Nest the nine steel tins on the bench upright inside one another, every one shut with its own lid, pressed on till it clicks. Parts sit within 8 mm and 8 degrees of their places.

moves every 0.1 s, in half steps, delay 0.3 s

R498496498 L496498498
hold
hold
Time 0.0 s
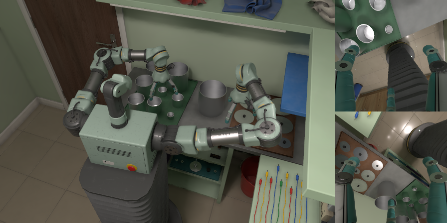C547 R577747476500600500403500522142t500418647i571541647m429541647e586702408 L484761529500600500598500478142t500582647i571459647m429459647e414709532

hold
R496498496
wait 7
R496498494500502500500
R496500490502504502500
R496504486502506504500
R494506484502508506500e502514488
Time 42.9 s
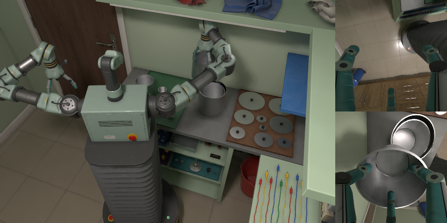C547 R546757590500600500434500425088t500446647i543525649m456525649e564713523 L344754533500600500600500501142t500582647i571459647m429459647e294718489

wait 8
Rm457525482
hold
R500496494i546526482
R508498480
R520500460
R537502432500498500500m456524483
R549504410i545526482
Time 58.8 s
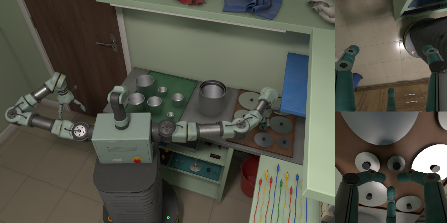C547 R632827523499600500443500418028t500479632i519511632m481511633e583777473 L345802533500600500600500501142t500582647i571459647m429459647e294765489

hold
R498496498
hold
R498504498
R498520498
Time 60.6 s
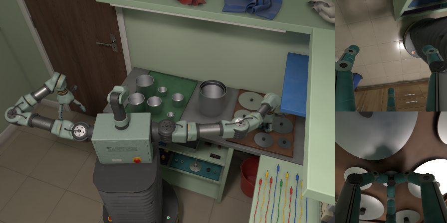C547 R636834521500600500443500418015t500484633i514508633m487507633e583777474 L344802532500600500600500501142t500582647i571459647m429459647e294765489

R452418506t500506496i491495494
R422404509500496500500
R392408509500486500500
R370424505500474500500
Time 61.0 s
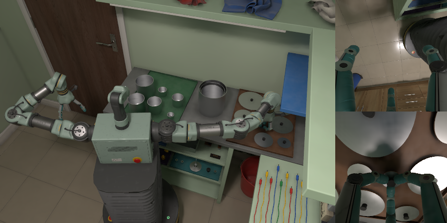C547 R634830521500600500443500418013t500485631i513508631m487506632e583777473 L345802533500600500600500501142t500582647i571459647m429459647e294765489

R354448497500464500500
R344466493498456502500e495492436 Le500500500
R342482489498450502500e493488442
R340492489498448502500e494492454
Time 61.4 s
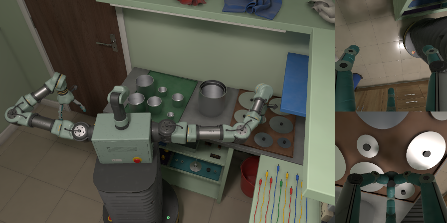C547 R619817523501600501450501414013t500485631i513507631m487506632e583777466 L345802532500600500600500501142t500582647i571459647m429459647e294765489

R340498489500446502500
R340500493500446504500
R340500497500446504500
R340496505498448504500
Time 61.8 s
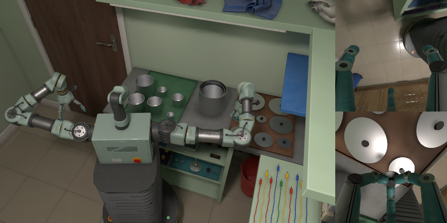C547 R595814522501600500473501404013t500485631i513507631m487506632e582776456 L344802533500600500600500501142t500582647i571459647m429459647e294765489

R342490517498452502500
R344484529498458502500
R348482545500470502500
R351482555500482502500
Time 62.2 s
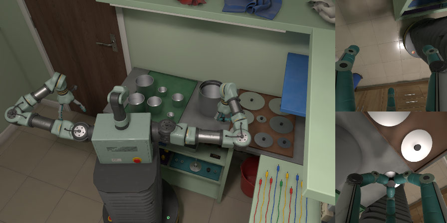C547 R570814521501600500501500400013t500485631i513507631m487506632e582776454 L344802532500600500600500501142t500582647i571459647m429459647e294765489

R357484567
R361490575e480480666
R363496581e470478668
R363504579
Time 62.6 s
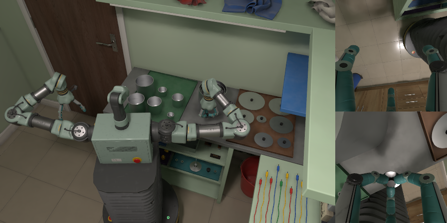C547 R547812528501600500517500401013t500485631i513507631m487506632e583775470 L344802533500600500600500501142t500582647i571459647m429459647e294765489

R361512573
R359522563i492494495m509496494
R358534539
R362542515
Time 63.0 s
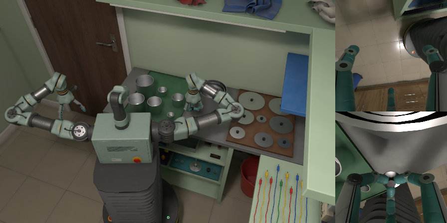C547 R525811541501600500518500402013t500485631i513507631m487506632e579772496 L344802533500600500600500501142t500582647i571459647m429459647e294765489

R382544491
R410538477
R446524478
R474512484
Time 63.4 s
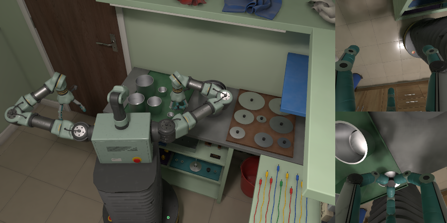C547 R504817548501600500518499402013t500485631i513507632m488506632e568772520 L344802533500600500600500501142t500582647i571459647m429459647e294765489

hold
hold
R500498498500500502500
hold
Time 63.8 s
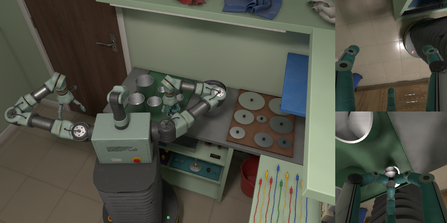C547 R494821545501600500518500402013t500485631i513507632m488506632e561776530 L344802532500600500600500501142t500582647i571459647m429459647e294765489

hold
R502508498
R502520498
R502530498
R502534498
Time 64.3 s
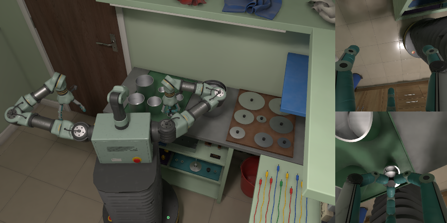C547 R494821545500600500518500402013t500485631i513507632m488506632e561776530 L344802533500600500600500501142t500582647i571459647m429459647e294765488

R500532498
R500532498
R500528498
R502526498
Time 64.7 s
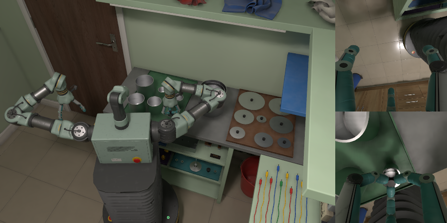C547 R494825545500600500518500402013t500485631i513507632m488506632e561779529 L344802533500600500600500501142t500582647i571459647m429459647e294765489

R502522498
Ri490495494
hold
hold
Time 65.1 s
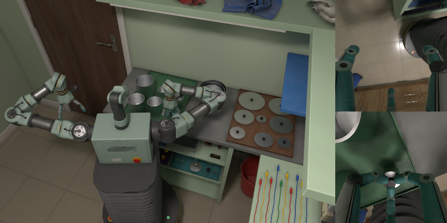C547 R494829545500600500517500402013t500485631i513507631m488506631e562781529 L344802532500600500600500501142t500582647i571459647m429459647e294765489

R502506498t500503499i495497498m505497498
R502498498t500500501i500500501m500499500
R502494498t500498500i501500500m499500500
R502492498t500497500i502501500m498501500
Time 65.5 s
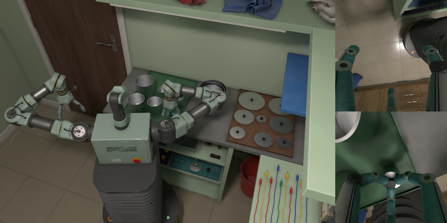C547 R494829545500600501517501402013t500486630i513507630m488507630e562781529 L344802532500600500600500501142t500582647i571459647m429459647e294765489

R500486498i502501500
R500480498t500500502i501501502m499501502
Rt500503500i496498499m504499499
Rt500506498i492496496m508496496
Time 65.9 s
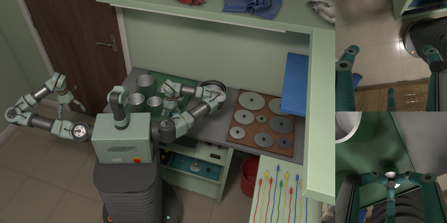C547 R494828545500600500518500402017t500483630i515508630m486507630e562781529 L344802533500600500600500501142t500582647i571459647m429459647e294765489

Rt500507497i491495495m509495495
hold
Rm508496495
Ri492496495
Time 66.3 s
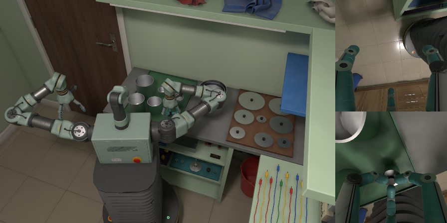C547 R494826545500600500518500402014t500485630i513507630m488507630e562780529 L344802532500600500600500501142t500582647i571459647m429459647e294765489

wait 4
R502500498
hold
hold
R502492500
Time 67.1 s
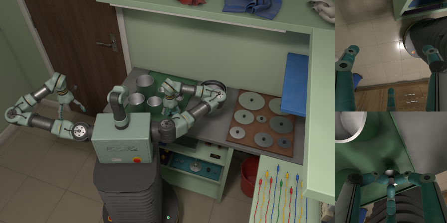C547 R494826545500600500518500402013t500486631i513507631m488507631e562780529 L344802533500600500600500501142t500582647i571459647m429459647e294765489

R502480500
R506464502
R508446506500498500500
R516430518
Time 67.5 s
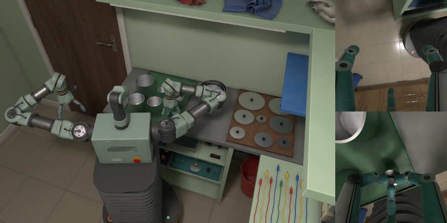C547 R494826545500600500518500402013t500486631i513508631m488507631e562780529 L344802532500600500600500501142t500582647i571459647m429459647e294765489

R520420530500496500500
R522426540
R518440542
R512462532500498500500
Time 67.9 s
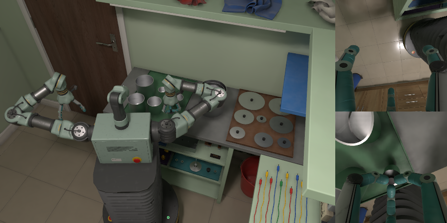C547 R495820546500600500518500402013t500486631i513508631m488507631e562775529 L344802533500600500600500501142t500582647i571459647m429459647e294765489

hold
hold
hold
hold
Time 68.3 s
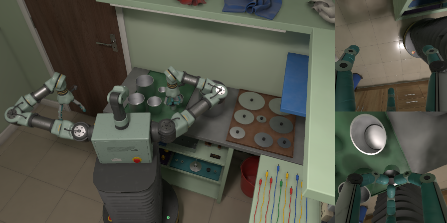C547 R498810552500600500519500402013t500486631i513508631m488507631e562769528 L344802533500600500600500501142t500582647i571459647m429459647e294765489

R500496498 L502496498
R500488498e498490502 L502488498e500490504
R500472498e498474502 L502472498e500474504
R500456498e500458500 L500456498e500458504
R500450498e500450500 L500448498e500450502
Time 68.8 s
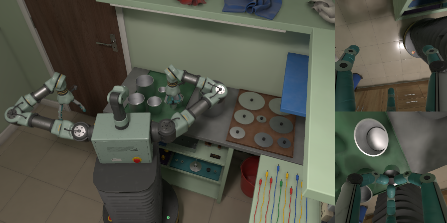C547 R498809553500600500520500402013t500486631i513508631m488507631e562768528 L344802533500600500600500501142t500582647i571459647m429459647e294765489

R502456498e500458500 L500456498e500456502
R502472498 L500472498
hold
hold
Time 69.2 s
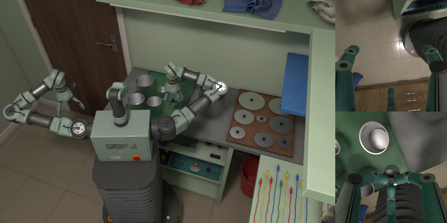C547 R498803553500600500520500402013t500486631i513508631m488507631e561763529 L344796533500600500600500501142t500582647i571459647m429459647e294760489

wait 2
R494500514
R486504536 L502496498
R473510564500498500500
R463514588500496500500
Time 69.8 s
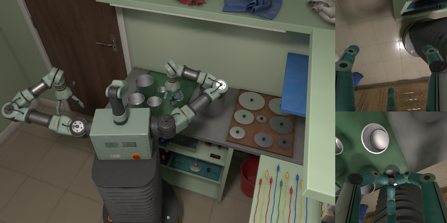C547 R498801553500600500520500402013t500486631i513508631m488507631e562760528 L344794533500600500600500501142t500582647i571459647m429459647e294757489

R455518608500494500500
R451522622502494500500
R447526630502494500500
R449528630502494500500
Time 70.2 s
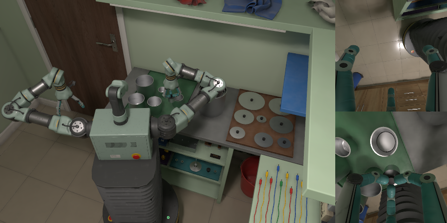C547 R495802561500600499521499402013t500486631i513508631m488507631e557760533 L344794533500600500600500501142t500582647i571459647m429459647e294757489

R451528620502494500500
R459528606
R467522584502496500500
R475516562
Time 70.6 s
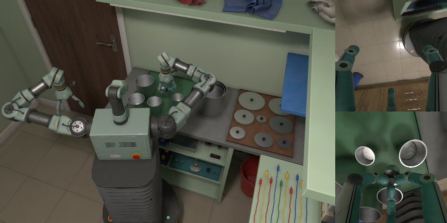C547 R487806581500600499524499403013t500486631i513507631m488507631e545760544 L344794533500600500600500501142t500582647i571459647m429459647e294757489

R486508536
hold
hold
R502498500502500500500
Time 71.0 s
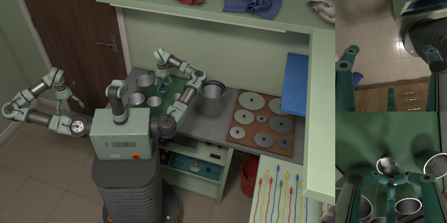C547 R481810596500600499526499403013t500486631i513507631m488507631e534760551 L344794533500600500600500501142t500582647i571459647m429459647e294757489

hold
hold
hold
R502508498
R502518498
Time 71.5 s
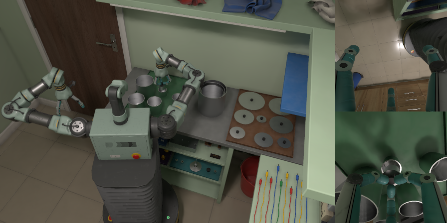C547 R480811598500600500526500404013t500486631i513507631m488507631e532761552 L344794533500600500600500501142t500582647i571459647m429459647e294757489

R502532498
R502542498
R502552498
R502558498
R500554498
